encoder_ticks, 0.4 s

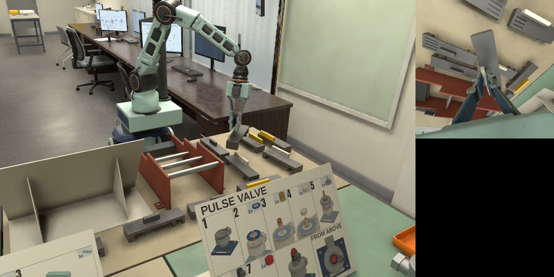R joints -16 25 29 103 -32 59 -70, 449 241 1015, 18 -20 -96, 76 65 1, 10. Torso joints 365. Base. Camera 1519 -496 1557, -79 45 -42, 49 87 2
1864,2327,2375,3224,1680,2723,1251,10,365,0,0,2048

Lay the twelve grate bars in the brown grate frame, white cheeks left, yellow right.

1864,2277,2350,3257,1732,2760,1390,0,365,0,0,2048
